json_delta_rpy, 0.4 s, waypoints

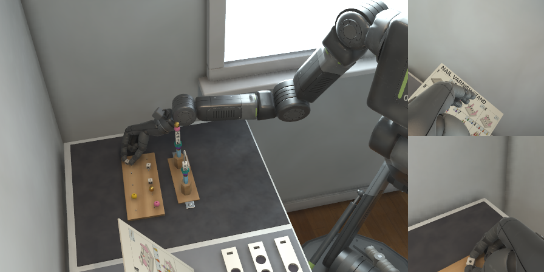R 439 -623 23, 65 16 -74, 24 -97 0, 2, tips 15 34 125, 16 59 126, 7 43 74, -10 40 66, -22 39 59. L 510 105 387, -5 -98 -18, -100 5 1, 96, tips 15 12 123, 21 -106 124, 4 -106 125, -13 -107 122, -28 -104 102. Base. Camera 944 234 1088, -48 -51 -71, -73 69 0

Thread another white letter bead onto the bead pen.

{"right": {"position": {"x": 0.9, "y": 0.1, "z": 3.9}, "grip": 0.00, "thumb": {"thumb_x": 0.0, "thumb_y": 4.6, "thumb_z": -1.4}, "index": {"index_x": 0.0, "index_y": -3.9, "index_z": -1.5}, "middle": {"middle_x": 0.0, "middle_y": 0.0, "middle_z": -3.0}, "ring": {"ring_x": 0.0, "ring_y": 0.0, "ring_z": -2.5}, "little": {"little_x": 1.0, "little_y": 1.0, "little_z": -2.0}}, "left": {"position": {"x": 0.1, "y": -0.1, "z": -0.1}, "rotation": {"roll": -0.1, "pitch": 0.0, "yaw": 0.0}}, "base": {"forward": 0.0, "left": 0.1, "turn_left": 0.0}}
